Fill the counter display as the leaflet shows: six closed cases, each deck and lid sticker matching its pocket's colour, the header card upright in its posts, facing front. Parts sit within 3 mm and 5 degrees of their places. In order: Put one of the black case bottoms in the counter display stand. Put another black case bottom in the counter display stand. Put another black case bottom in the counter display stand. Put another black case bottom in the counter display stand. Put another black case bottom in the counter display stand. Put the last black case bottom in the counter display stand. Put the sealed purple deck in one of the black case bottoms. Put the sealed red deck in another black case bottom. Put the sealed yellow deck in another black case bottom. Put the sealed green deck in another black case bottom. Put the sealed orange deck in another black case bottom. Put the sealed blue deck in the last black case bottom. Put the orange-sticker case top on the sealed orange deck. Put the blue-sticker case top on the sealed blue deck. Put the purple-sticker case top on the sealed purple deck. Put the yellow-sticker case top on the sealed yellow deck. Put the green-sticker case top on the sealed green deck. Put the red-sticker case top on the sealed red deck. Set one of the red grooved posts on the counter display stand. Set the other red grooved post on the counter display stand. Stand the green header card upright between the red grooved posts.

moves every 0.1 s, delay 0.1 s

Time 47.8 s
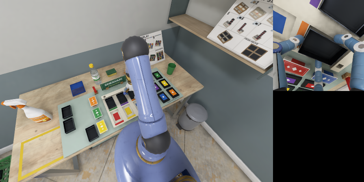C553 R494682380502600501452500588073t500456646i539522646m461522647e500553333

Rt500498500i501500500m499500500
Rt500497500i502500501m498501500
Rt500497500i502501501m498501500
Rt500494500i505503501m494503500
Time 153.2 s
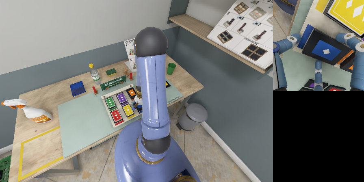C554 R509681349500600502452498588089t500448646i546526646m455526646e511541321

hold
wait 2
R501492500t500498500i501501500m498501500
R502486502
R507489508
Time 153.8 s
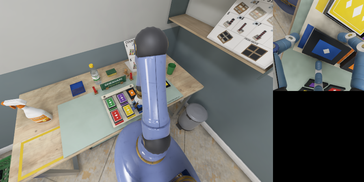C554 R509678349500600503452498588091t500447646i546527646m454527646e512539318

R513496517
R521499527
R528500534500499500500
R532501539e515512519
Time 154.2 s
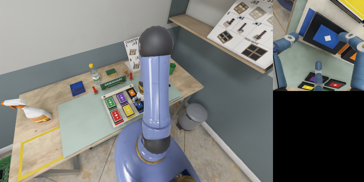C553 R518676360500600502452498587092t500446646i547527646m453527646e517541322

R533500541500499500500e514514519
R533500541500499500500
R533500541500499500500
R533500541
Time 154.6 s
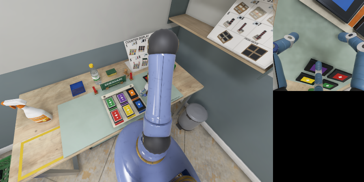C553 R534676379500600501450499587092t500446646i547527646m453527646e524548331

R531501539501499500500
R527501534
R522502526
R514507517
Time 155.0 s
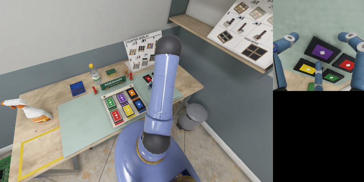C554 R545677392499600500449499586092t500446646i547527646m453527646e531556338

R506511508
R502508503
hold
hold
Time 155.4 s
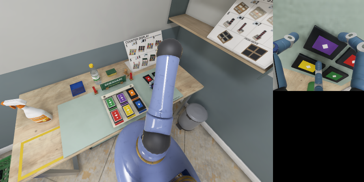C554 R547680396500600501449499586092t500446646i547527646m453527646e532559340

hold
R500507499500499499500
R501513498
R501514498
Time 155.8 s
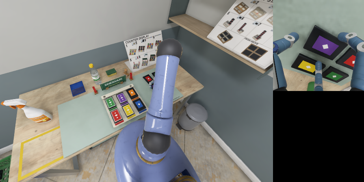C554 R548683395501600501449499586092t500446646i547527646m453527646e532560342

R500511499
R500507500
hold
R500503500499500500500t500506500i495497500m505497500
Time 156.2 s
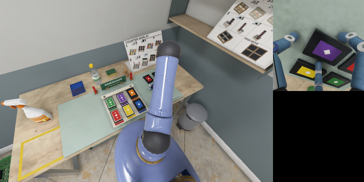C553 R548686395501600501449499586092t500446646i547527646m453527646e533562343

Rt500512500i490494500m510494500
Rt500512500i489494500m511494500
Rt500512500i489494500
Rt500512500i489494500m511494500
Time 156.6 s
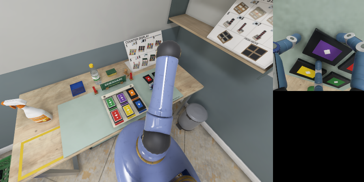C553 R548686395501600501449500586078t500454647i541523646m458524646e532562343

Rt500512500i500501500m500500501
Rt500501500i498500500m502499500
Rt500499500i496498500m504498500
hold
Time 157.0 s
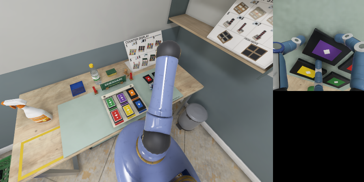C553 R548686395501600501448500586075t500459647i541523646m458524647e532562343

Rt500499500
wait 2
R500501499
R500498499
R498489498
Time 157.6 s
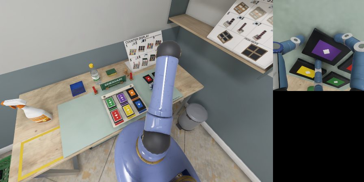C554 R548685395501600501449500586074t500458647i541522647m458523647e532562342

R495479498
R489477496
R482481493
R472488489
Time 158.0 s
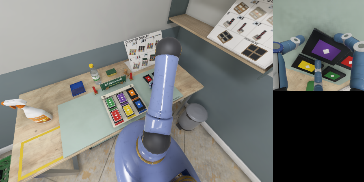C554 R543676393501600501449500586074t500458647i541521647m458523647e529555338

R463494485499501499500
R457498483
R454499481
R455500481500501499500
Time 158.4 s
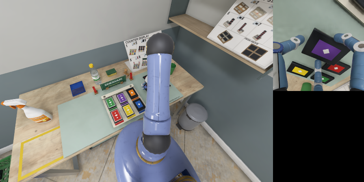C554 R522675385502600501450500586074t500458647i541521647m458523647e518550333

R454500481
R453500481499500499500
R454499481499500499500
R454500481499501499500
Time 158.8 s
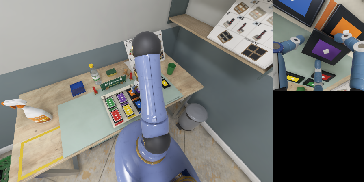C554 R501675377504600501451501587074t500458647i541521647m458523647e506547328

R454500482
R454500482
R455500482500501499500
R461500484
